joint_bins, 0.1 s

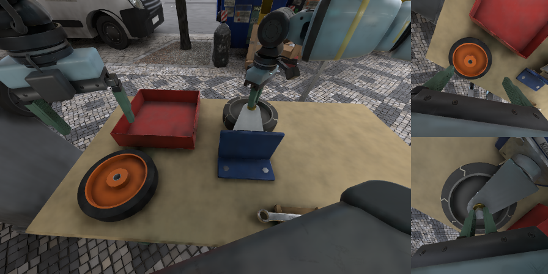R joints -30 135 62 89 109 -82 7, 568 -301 129, 1 1 -100, -52 86 1, 18. L joints 148 31 -92 101 -67 97 -110, 477 124 229, 0 0 -100, 0 -100 0, 110. Torso joints 328. Base. Camera 214 -22 425, 63 -19 -76, -29 -96 0

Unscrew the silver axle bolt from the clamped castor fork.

127 127 130 128 127 127 86 0 128 128 128 128 128 128 128 255 128 128 128 128
